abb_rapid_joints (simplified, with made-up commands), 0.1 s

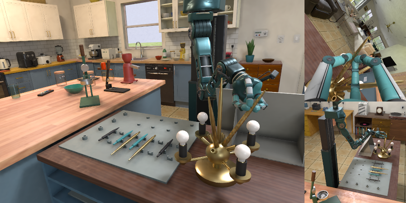R joints -34 21 114 16 -72 64, 585 306 269, 96 18 -21, 26 -86 44, 3, tips 0 -18 152, 4 3 148, -5 3 152. Torso joints 743. Base. Camera 1202 334 481, -82 -48 -31, -49 87 -6
MoveAbsJ [-33.7,20.6,113.6,15.6,-72.3,64.4], v10, fine, tool0;
g_MoveTo 2.7;
Set_thumb [0.0,-17.5,151.8];
Set_index [4.4,2.5,148.1];
Set_middle [-5.5,3.1,151.5];
Set_torso [743.3];
Set_base [0.0,0.0,0.0];

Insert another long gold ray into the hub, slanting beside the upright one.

MoveAbsJ [-32.9,20.1,112.5,16.0,-72.8,64.5], v150, fine, tool0;
g_MoveTo 36.8;
Set_thumb [0.0,14.7,129.8];
Set_index [-25.9,-15.1,117.9];
Set_middle [30.2,-17.6,113.8];
